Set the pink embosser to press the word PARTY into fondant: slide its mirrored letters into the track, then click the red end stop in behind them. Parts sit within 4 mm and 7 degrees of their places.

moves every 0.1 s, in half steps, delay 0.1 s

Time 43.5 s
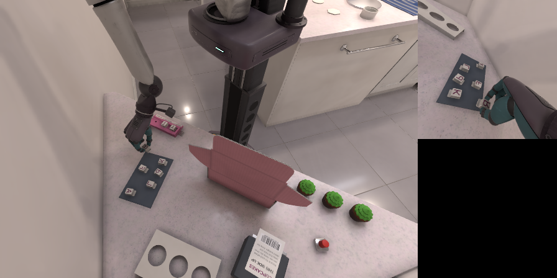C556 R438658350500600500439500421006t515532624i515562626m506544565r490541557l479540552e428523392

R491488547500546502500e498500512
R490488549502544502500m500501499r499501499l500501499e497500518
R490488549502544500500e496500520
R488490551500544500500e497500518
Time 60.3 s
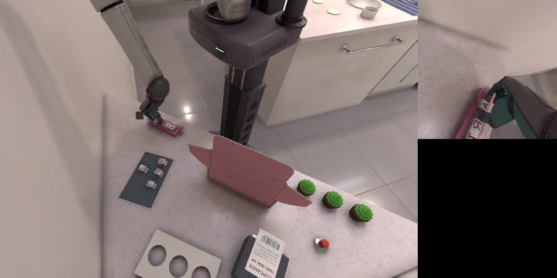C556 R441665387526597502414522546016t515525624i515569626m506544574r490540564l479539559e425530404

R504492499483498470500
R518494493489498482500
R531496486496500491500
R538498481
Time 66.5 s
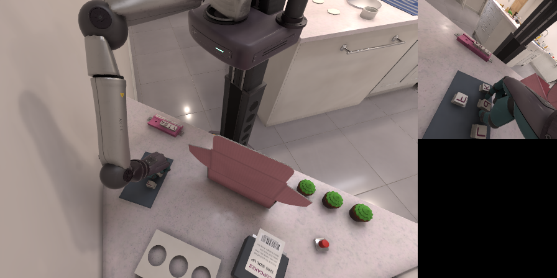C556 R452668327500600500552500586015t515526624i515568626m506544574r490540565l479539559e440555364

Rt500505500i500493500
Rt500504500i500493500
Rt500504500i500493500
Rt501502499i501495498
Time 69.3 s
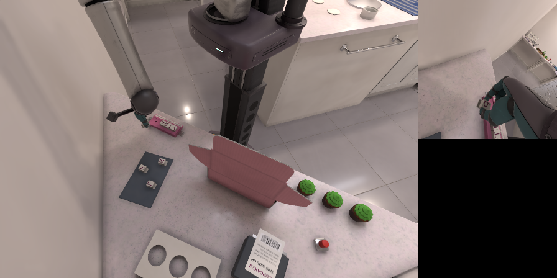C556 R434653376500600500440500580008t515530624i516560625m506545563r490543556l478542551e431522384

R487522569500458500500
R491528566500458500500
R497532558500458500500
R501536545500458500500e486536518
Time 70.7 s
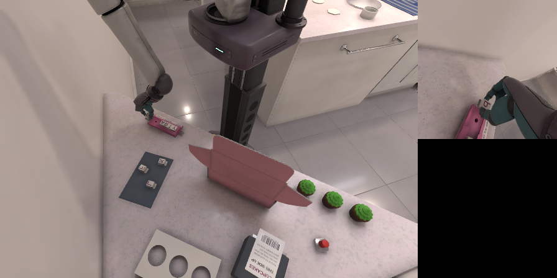C556 R432662391500600500412500547008t516531624i516561625m506545563r490543556l478542551e428529389

hold
hold
hold
R502506502
R502514502
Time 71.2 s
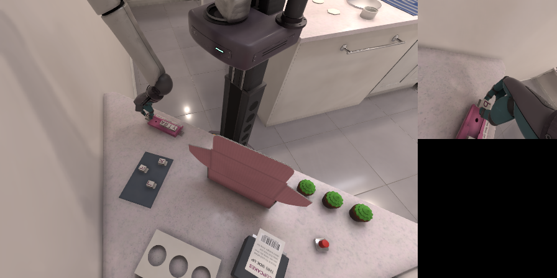C556 R432662391500600500412500547008t516531624i516561625m506545563r490543556l478542551e428529389

R504518503
R506516503
R506512503
R508508502
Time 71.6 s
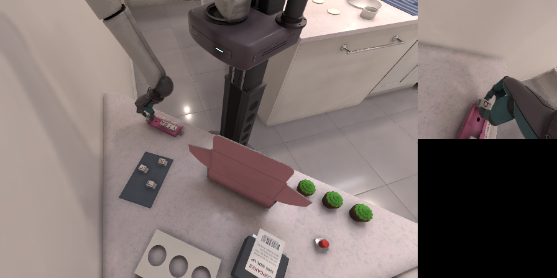C556 R432665391500600500412500547008t516531624i516561625m506545563r490543556l478542551e428532389

R515504497
R520502492
R523500488
R522500490
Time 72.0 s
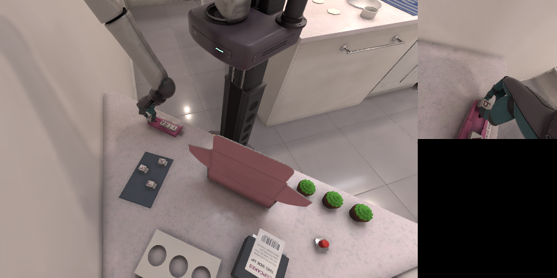C556 R435666390500600500412500547007t516531624i516561625m506545563r490543556l478542551e428534387

hold
R509500498
hold
hold
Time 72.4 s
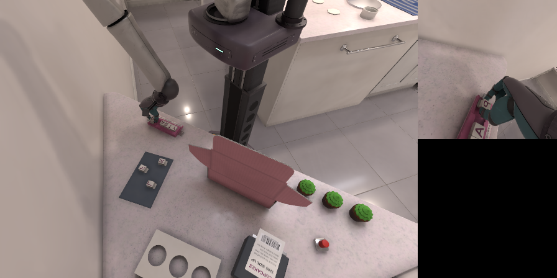C556 R437666389500600500412500547007t516531624i516561625m506545563r490543556l478542551e428535386

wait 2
Rt500507498i500493498
Rt500502499i500498499
Rt500499500i500501500
Rt500497500i500503500
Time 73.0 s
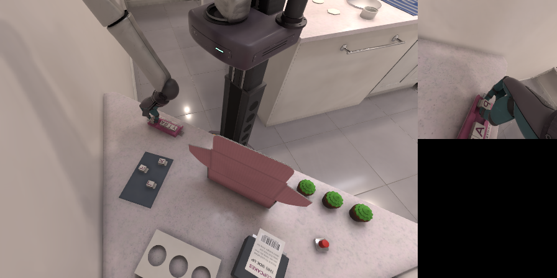C556 R437666389500600500412500547009t516530624i516562625m507545563r490543556l478542551e428535386

Rt500495500i500505500
Rt500494500i500506500m500498503r500498504l500500503
Rt500497500m500499503r500499503l500499503
Ri500502500m500498508r500498507l501498506
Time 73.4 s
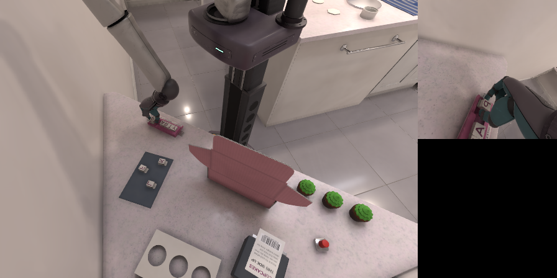C556 R437666389500600500412500547016t516525624i516567625m507544564r490542558l478541552e428535386

R500498502498498500500m500499507r500499504
R497496504492498488500i499500500m500500506r500500504l500500503
R497494506486500477500m500501503r500500502l500500502
R495490507484500468500m500500502r500500502l500500502
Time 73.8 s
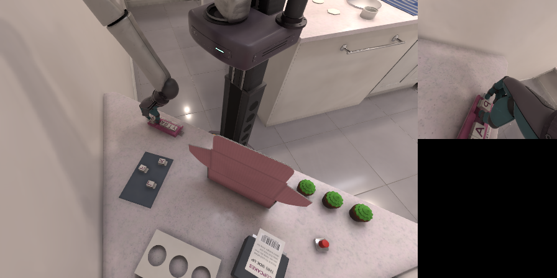C556 R437666389506600496412507546016t516525624i515569626m507543572r490541563l478540558e428532390

R497490507482500466500m500500502r500500502l501499502
R497490507483500464500r500500502
R501490504482500466500r500499501
R513492496487500475500r500499501
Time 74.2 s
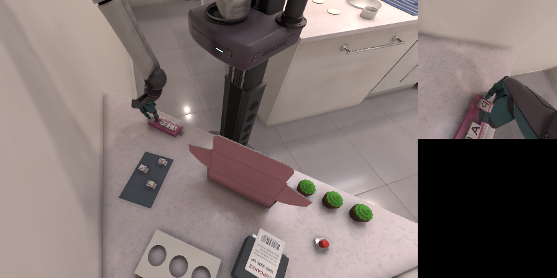C556 R437665390525596487415528545016t516525624i515569626m507543574r490541565l479539559e427522400

R527494489492500486500
R536498483
R538498481e496510497
R531500486e496512499
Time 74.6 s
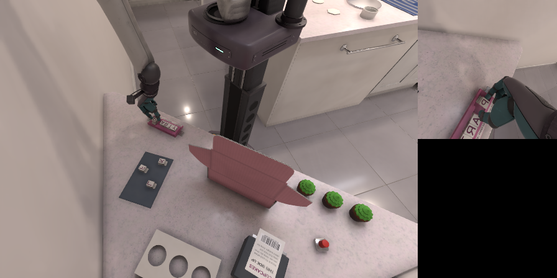C556 R442664387533593483418537543016t516525624i515569626m507543574r490540566l479539560e427522400

R522500492e498510498
R511500496
hold
hold
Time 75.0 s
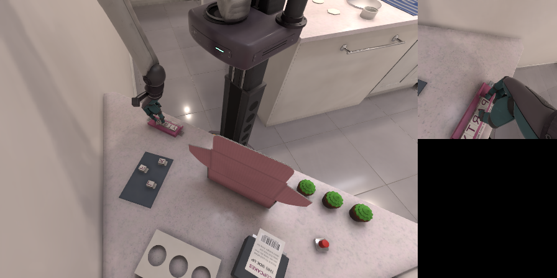C556 R445664386533593483418537543016t516525624i515569626m507543574r490540566l479539560e427523400

Ri500499500
hold
Rt499496500i500503500
R497492504
R495482503500498500500i500503500
R498466491502490502500t500499500
R503454472506480503500
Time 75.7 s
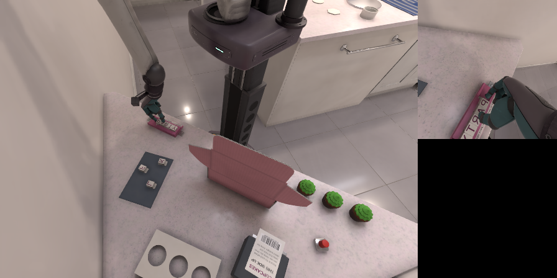C556 R444662386533593483418537543022t515521624i515572626m507543574r490540566l479539560e428520400

R512444437509470506500
R518442406511464506500
R526446385511460508500
R530450375511458508500e581448379
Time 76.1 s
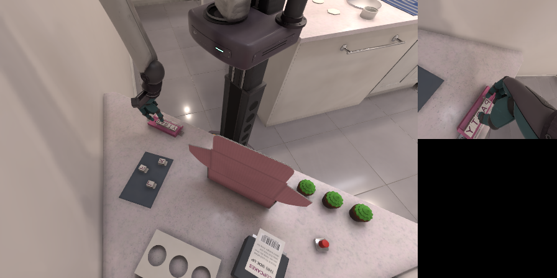C556 R446652374532595494410532529022t515521624i515572626m507543574r490540566l479539560e437509381

R537456375511460506500e582456394
R540458375509462506500
R544462376507462505500
R548466377507462505500
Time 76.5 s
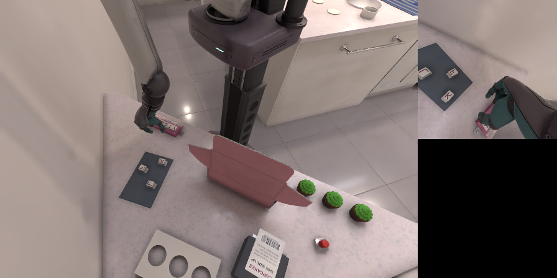C556 R453644349527596509404527505022t515521624i515572626m507543574r490540566l479539560e452501363

R552470378507462505500
R556472378507462505500
R560474381505462505500
R565474384505462505500
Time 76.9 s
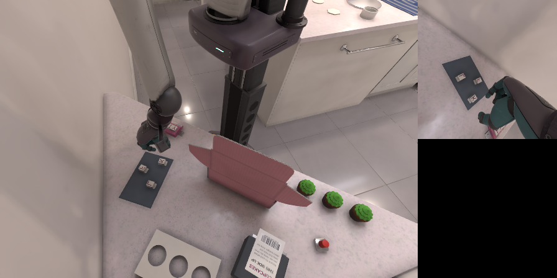C556 R462639328520596519404523483022t515521624i515572626m507543574r490540566l479539560e462500354

R571478387503462507500
R576480391503462507500
R582484394503460507500
R587486397503460507500
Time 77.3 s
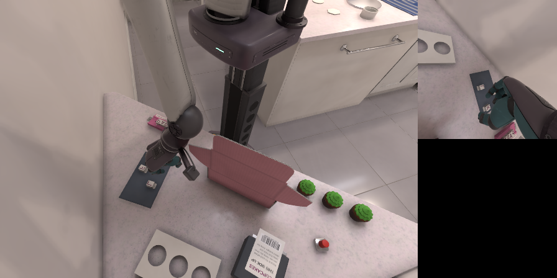C556 R475635307511596525410520461022t515521624i515572626m507543574r490540566l479539560e471503346

R590488401501460506500
R596490407501462506500
R601492412500462508500
R606494417498460508500
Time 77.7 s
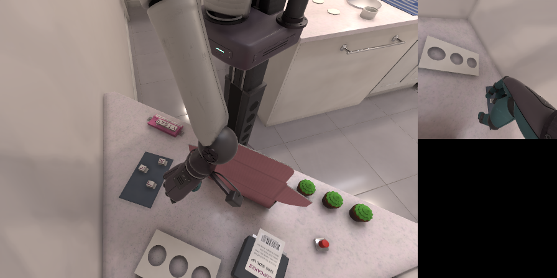C556 R489634292502596528420518443022t515521624i515572626m507543574r490540566l479539560e481508338

R611496422498460508500
R614498428498460510500
R619502433498460510500
R622506440496460509500
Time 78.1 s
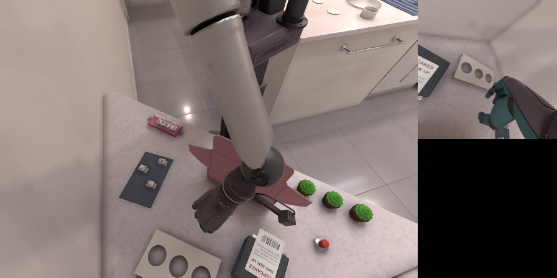C556 R508634277490596527435514425022t515521624i515572626m507543574r490540566l479539560e494514332

R624508449496460511500
R627510455496458511500
R629514464495458513500
R632518471495458513500
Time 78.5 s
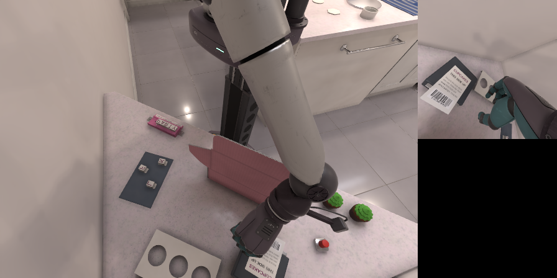C556 R530635267477595521455509411022t515521624i515572626m507543574r490540566l479539560e510521328

R634520479495458513500
R633524487495458513500
R633526495495458515500
R630530503493458517500
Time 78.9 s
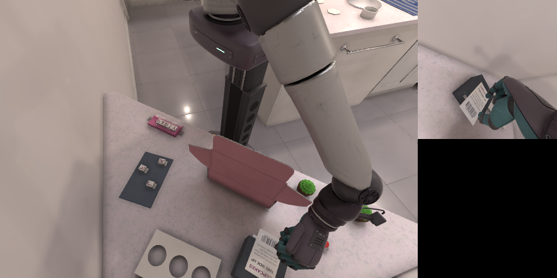C556 R553639263464593512479504402022t515521624i515572626m507543574r490540566l479539560e527530327

R628534513493458517500
R622536520495458517500
R615538526495456517500
R606540531494458519500
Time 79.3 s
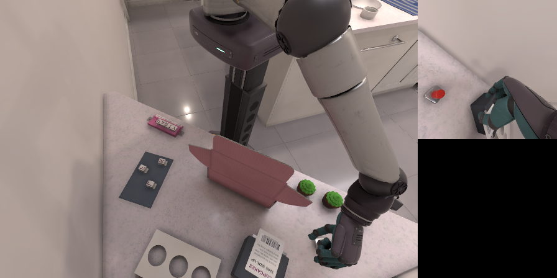C556 R578646264452587496508500400022t515521624i515572626m507543574r490540566l479539560e543540331

R584540531497462518500
R560536528497468516500
R531522516498478510500
hold
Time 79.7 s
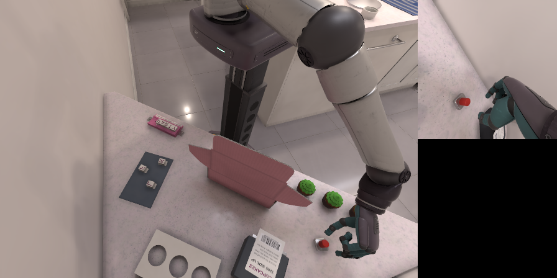C556 R590653268445582484528500404022t515521624i515572626m507543574r490540566l479539560e553547336

hold
R499498504
hold
hold
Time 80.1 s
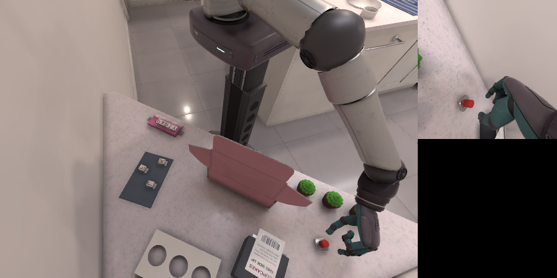C556 R590653268445582483530500405022t515521624i515572626m507543574r490540566l479539560e553547336

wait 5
R497498504
hold
hold
R498498502
hold
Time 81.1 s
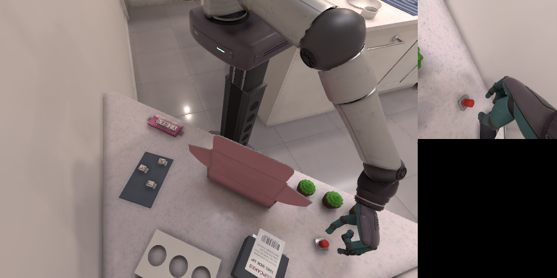C556 R590653268445582483530500405022t515521624i515572626m507543574r490540566l479539560e553547336

hold
R494518501
R492536500
R492550500
R494550499
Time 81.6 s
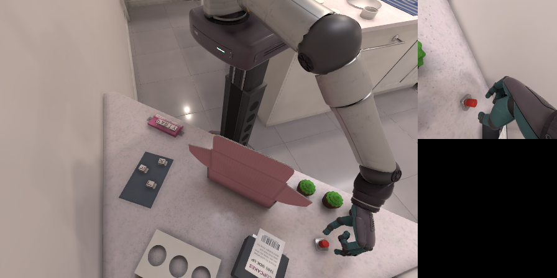C556 R589658268445582483530500405022t515521624i515572626m507543574r490540566l479539560e553551336

R496544501
R496534501
R498520502
hold
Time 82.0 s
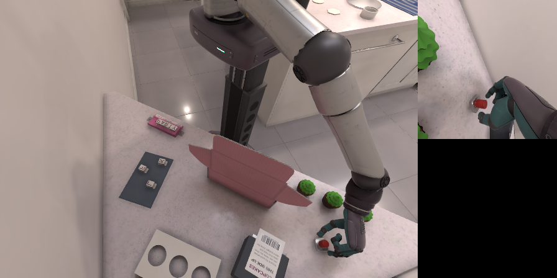C556 R589665268445582483530500405022t515521624i515572626m507543574r490540566l479539560e554558338

hold
hold
Rt500505500i500494500
hold
Rt500505500i500493500
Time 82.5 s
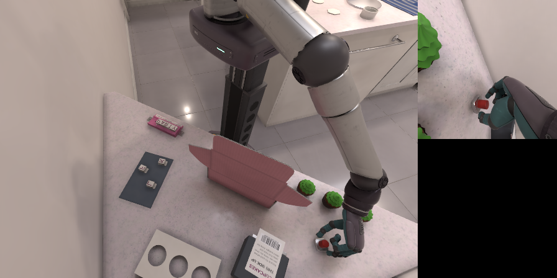C556 R589665268445582483530500405015t515525624i515568626m507543574r490540566l479539560e554559338

Rt500504500i500493500
Rt500504500i501493500
Rt500504500i501493500
Rt500504500i501493500
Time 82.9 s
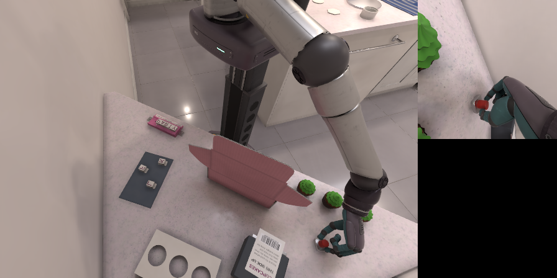C556 R589665268445582483530500405009t515528625i516562626m507543574r490540566l479539560e554559338

Rt500503499i500495498
Rt501508498i501492497m500500497r500500497l500500498
Rt501509497i502491496
R498496502t501511497i502491497m500500497r500500497l501500497
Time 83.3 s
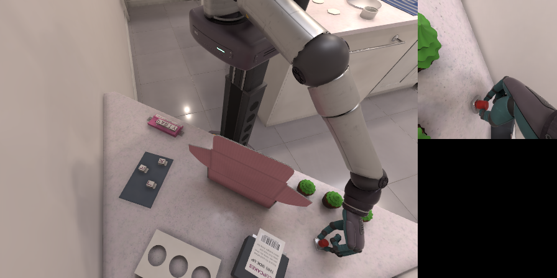C556 R589665268445582483530500405008t515529624i516560626m507543572r490540564l479539558e554559338

R498480502m500500497r500500497l501501497
R496460499t501509498m500500497r500500497
R481432492500504500500m500500497r500500497l500500498
R464412485500508500500m500500497r500500497l500500498
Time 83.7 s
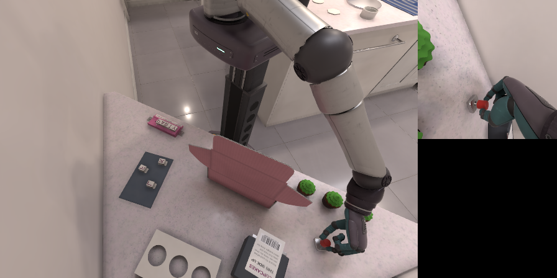C556 R588660267445582483529500404008t515529624i516560625m507544569r490540561l479540555e553553336

R447398480500510500500
R432394481500510500500m500500497r500501497l500501498e458400477
R421396485500510500500e448396484
R412402491500512500500m500500497l500501498
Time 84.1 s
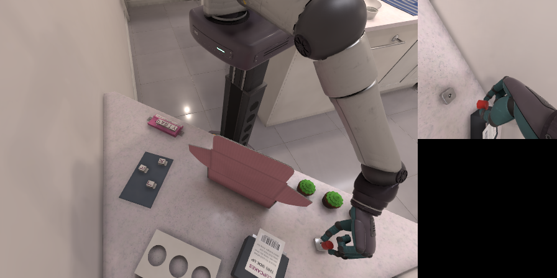C556 R575639263444582486523500403008t515529624i516560625m507544565r490541557l479540552e544534332

R405408498500512500500
R399412505500512500500m500501498r499501499l500501499
R394420512502510500500
R391428517502510500500
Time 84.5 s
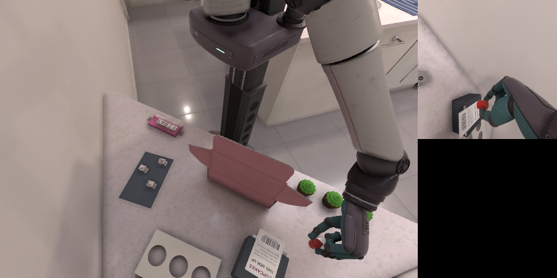C556 R557624264444582490517500401008t515529624i516560625m507545563r490542556l478541551e532517332

R388434523502512502500r500502499
R386440529500512502500
R383446534500512500500
R382452540500510500500
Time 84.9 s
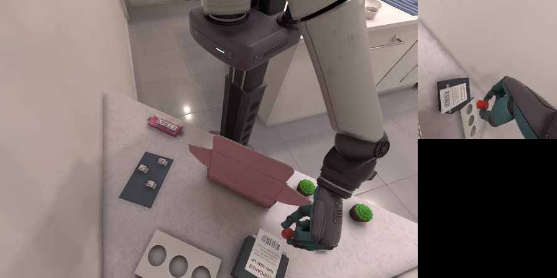C556 R539615268443582494511500401008t515529624i516560625m507545563r490543556l478542551e520503335

R381460544500510500500
R383466549500510500500
R383472555500510502500
R385478559502510502500t502510498
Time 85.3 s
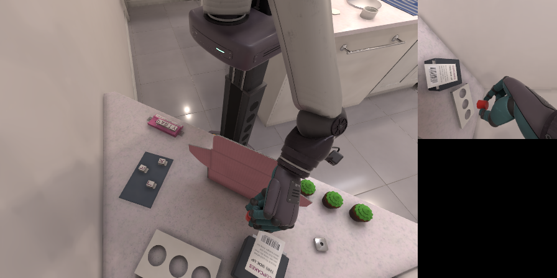C556 R518609276443582497505499400008t515529624i516560625m507545563r490543556l478542551e509492342

R385484565502510500500
R387490568500510500500
R388496574500510500500
R393502577500510500500
